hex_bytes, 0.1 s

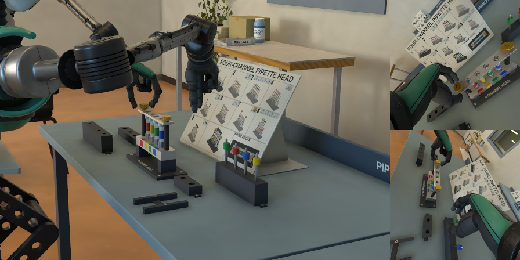R 2 329 1564, 0 100 1, 8 -1 100, 37, tips 15 20 125, 24 73 126, 6 72 125, -10 40 66, -21 39 59. L -148 381 1828, 0 100 0, -95 0 -32, 34, tips 15 -22 124, 24 -71 125, 6 -71 125, -10 -40 66, -21 -40 59. Base. Camera 548, 0 24 97, 100 0 0

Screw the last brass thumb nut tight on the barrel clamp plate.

8008008008008008009C58008008008008008008008008008008008008008008008067FE7FB80480E564A43800800800800800800800800800800800800800800800800800800
